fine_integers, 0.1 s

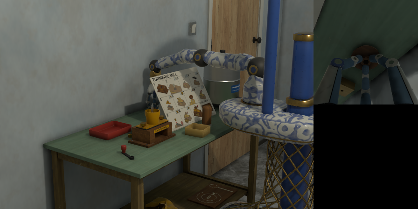R 724 -35 24, 4 -1 -100, 99 13 4, 19, tips 0 -18 145, 15 9 146, -15 8 146. Base. Camera -855 2074 750, 57 -78 -26, -80 -60 0
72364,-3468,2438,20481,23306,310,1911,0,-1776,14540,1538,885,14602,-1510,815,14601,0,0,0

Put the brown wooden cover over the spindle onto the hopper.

72381,-3464,3306,20478,23297,319,411,0,-677,14041,-222,-97,13625,182,-58,13626,-1,25,6
